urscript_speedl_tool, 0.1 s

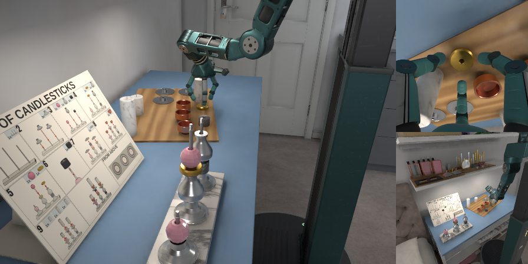R 23 474 1248, 0 100 0, -81 0 -59, 60, tips 0 -39 153, 33 19 153, -33 19 153. Base. Camera 1285, 0 45 89, 100 -1 0

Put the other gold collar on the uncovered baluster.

speedl(in_tool([-0.001, -0.001, 0.052, 0.00, 0.00, 0.00]), a=5)
rq_move(151)
set_thumb([0.000, 0.000, 0.000])
set_index([0.000, 0.000, 0.000])
set_middle([0.000, 0.000, 0.000])
set_base([0.000, 0.000, 0.00])
